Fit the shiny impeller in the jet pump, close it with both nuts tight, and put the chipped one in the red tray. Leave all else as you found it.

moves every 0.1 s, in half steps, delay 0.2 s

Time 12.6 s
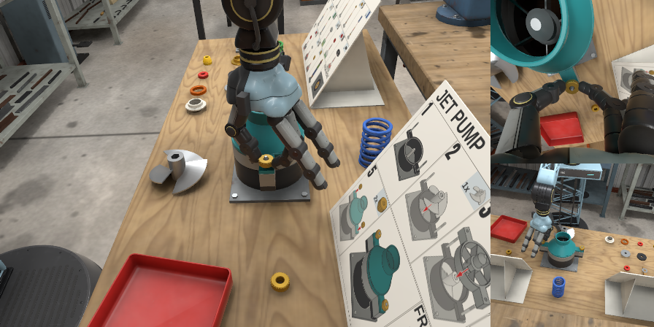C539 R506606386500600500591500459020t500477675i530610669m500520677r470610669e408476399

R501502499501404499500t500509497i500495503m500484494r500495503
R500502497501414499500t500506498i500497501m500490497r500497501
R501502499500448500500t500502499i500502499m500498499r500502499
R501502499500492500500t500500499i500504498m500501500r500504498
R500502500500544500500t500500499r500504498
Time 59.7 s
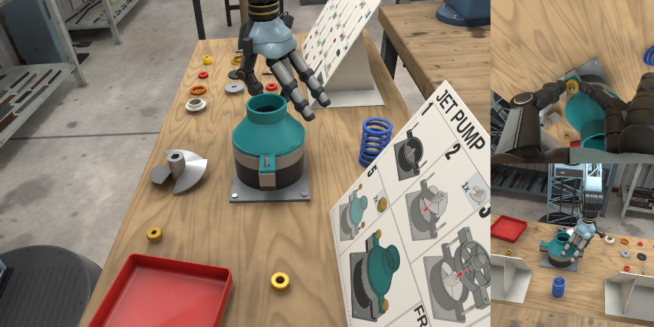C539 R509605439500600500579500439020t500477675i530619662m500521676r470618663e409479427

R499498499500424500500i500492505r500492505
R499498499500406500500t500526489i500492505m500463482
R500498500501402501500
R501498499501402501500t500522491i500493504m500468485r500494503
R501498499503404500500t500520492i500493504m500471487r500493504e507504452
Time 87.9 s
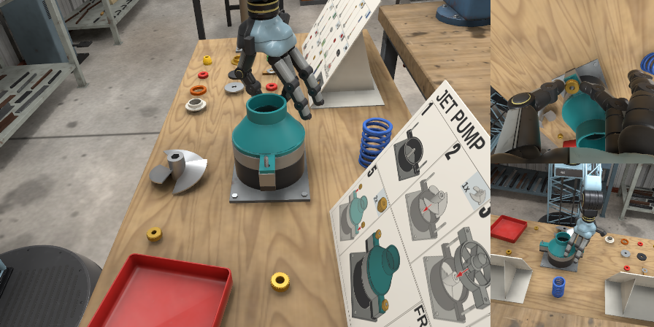C539 R509604439500600500582500443025t500474675i530608669m500523677r470608670e409479426

R499500499500410500500t500523491i500492505m500464483r500494504
R499498499500402500500t500520492i500493504m500468485r500501499
R500498497500400500500t500518493i500493504m500471487r500504497
R500500497500400500500t500517494i500493504m500472488
R500500497500402500500t500516494i500494503m500474489r500504497
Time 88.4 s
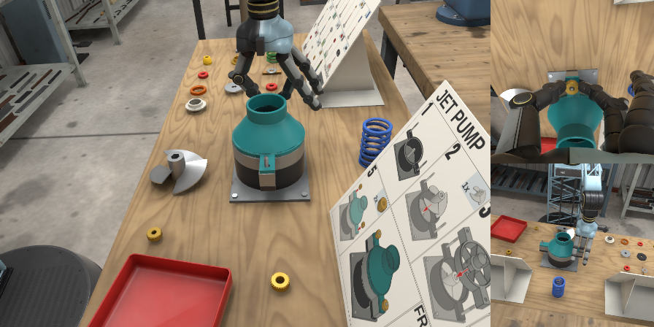C539 R509605439500600500600500491020t500477674i530607670m500520676r470604673e410479420

R501500499500402500500i500494503m500476490e508508453
R503500497500404500500t500513495m500480492
R503500497501432501500t500506498i500500501m500491497r500502499
Rt500501500i500503498m500499500r500501500
R504500498500524500500t500499500m500501500
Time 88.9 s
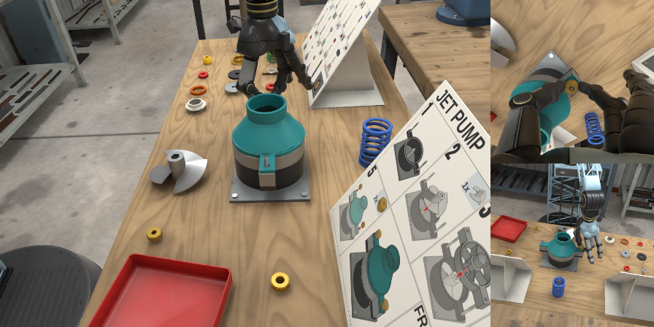C539 R509604439500600500569500573020t500476675i530598674m500520676r470602674e411480409

R501500499499568499500
R501502499499592499500
R500500500500596500500i500505498m500501500r500504497
R500500500500596500500i500505498
R500500500500596500500r500503499
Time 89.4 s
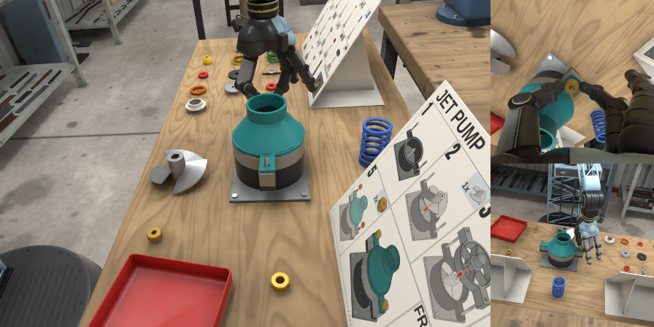C539 R509605438500600500587500549025t500474675i530600673m500522677r470603673e411479413

R500498500500596500500r500499501
R500498500500596500500
R500498500499590499500t500498501i500520486m500500501r500517487
R500500500499558499500t500502500i500519487m500496499r500519485
R500500500500516500500t500513496i500510493m500480493r500512490
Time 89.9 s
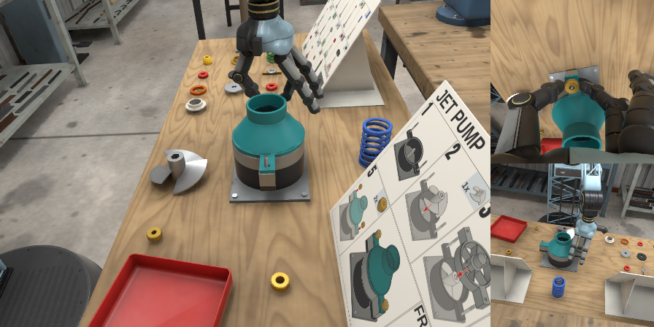C539 R509604438500600500593500462026t500474675i530605671m500523677r470605672e410479423

R500500500500464500500t500523491i500496503m500465484r500497502
R500500500500424500500t500522491i500492506m500466484r500492506
R499498499500406500500t500521492i500492506m500469486r500492506
R499498499500404500500t500518494i500492506m500473489r500492505
R499498499500404500500t500516494i500492505m500476490r500492505
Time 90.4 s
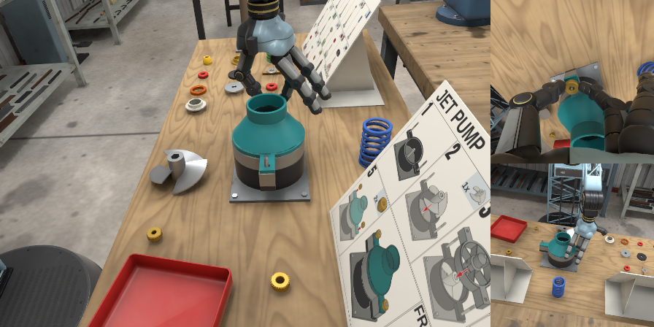C539 R509605439500600500593500464020t500476675i530617663m500520677r470616664e410479423

R501498499501402501500t500514495i500492505m500478491r500492505
R501500499501402501500t500512496i500492505m500481493r500492505
R501500499500404500500t500511496i500492505m500483493r500492505
R501500499500416500500t500507498i500496502m500489497r500496502
R501500499500450500500t500502499i500502498m500497499r500503498
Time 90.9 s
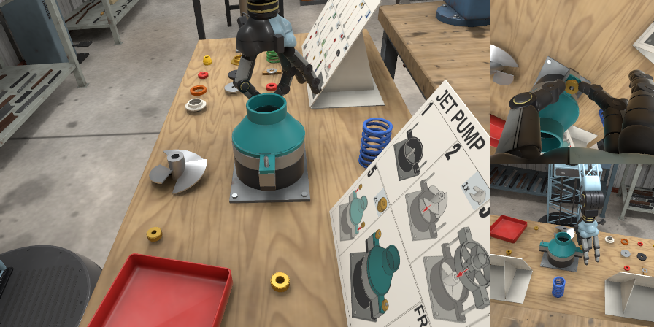C539 R509604439500600500586500552021t500476675i530605671m500520677r470605671e411479413

R501500499500494500500t500500499i500506497m500501500r500505497
R503500500500544500500t500499500r500505497
R503500500500582500500
R500500500500596500500t500499500m500500499e495496531
R499500501500598500500i500501499m500501500
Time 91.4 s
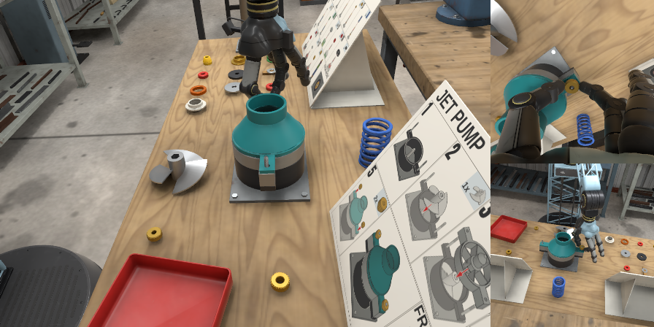C539 R509604438500600500569500572025t500474675i530607671m500522678r470605671e411480410

R500500500500598500500i500499500
R499500501500596500500i500501499
R499500501500596500500i500499500
R500498497500596500500t500501500
R501498499500578500500m500499500
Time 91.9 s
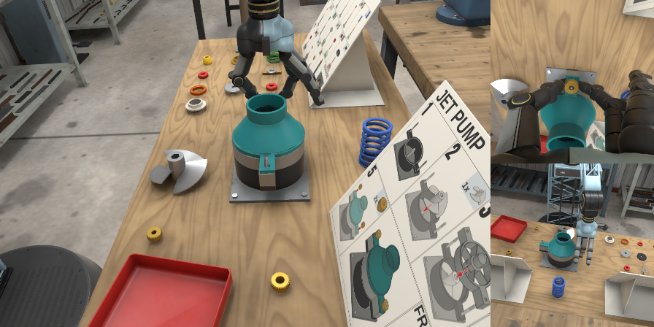C539 R509604438500600500600500490026t500473675i530607671m500523677r470606670e410479419

R500500500499540499500i500505497m500501500r500504497
Ri500507495r500507496
hold
hold
R500498500500502500500t500502501i500513490m500498501r500513490
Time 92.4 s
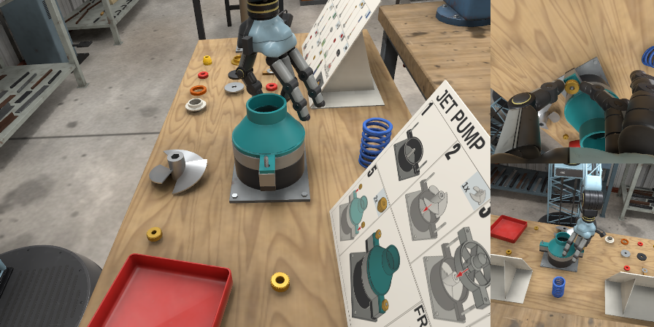C539 R509605438500600500580500440027t500474675i530610669m500524677r470609668e409479426

R500498500500496500500t500501500i500512491m500498500r500511491
R500498500500462500500t500504499i500506496m500493498r500506496
R500500500500424500500t500508497i500493505m500487495r500494505
R499500499501406501500t500510497i500492506m500485495
R499500499501404501500t500510497i500492506r500492506
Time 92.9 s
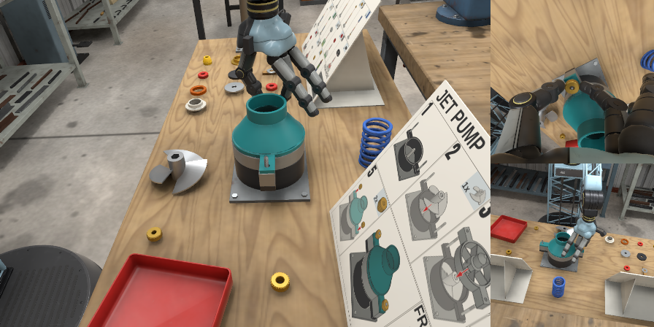C539 R509604439500600500586500449025t500475676i530623658m500522678r470622659e409478425

R500500500500404500500i500492505r500492506
R500500500500404500500i500492505r500492505
R500500500500404500500i500492505r500492505
R500500500500404500500i500492505r500493504
R500500500500416500500t500506498i500496502m500492497r500497502
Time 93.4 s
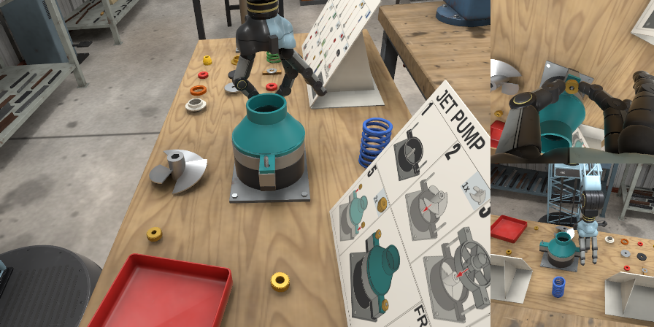C539 R509604439500600500594500535021t500476675i530610668m500520677r470611668e411479415

R501500499501450501500t500502500i500502499m500498500r500502499
R501500499501494501500t500499500i500505497m500501500r500504497
R503500500500544500500
R501500501499582499500t500499500m500501500e497494527
R499500501500596500500
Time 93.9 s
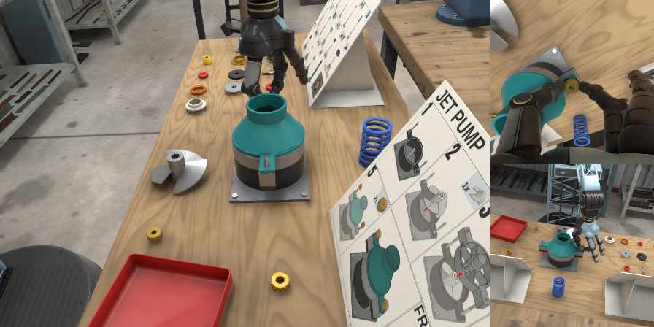C539 R509604438500600500561500580023t500475676i530606670m500521677r470607670e412480409

R500500500500598500500r500501500
R500500500500598500500t500500499
R499500501500596500500
R499500499500596500500
R501500499499596501500
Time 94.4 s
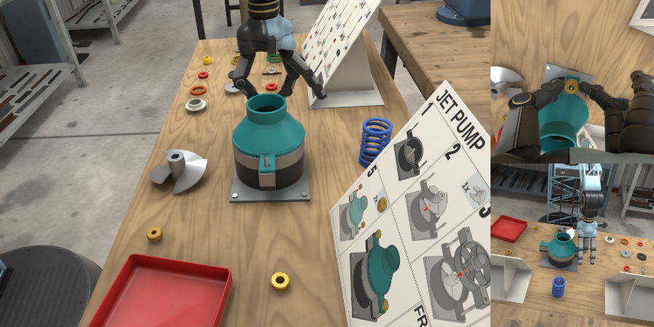C539 R509604438500600500600500508026t500473676i530608669m500522677r470610668e410479417

R500498500499578501500t500501501i500516488m500501501r500515488
R499498501499542499500t500500501m500498500
R499498499499496499500t500504500i500509493m500492498r500509493
R500500500500446500500t500508498i500495504m500485495r500494505
R500502500501414501500t500510497m500483494r500492506
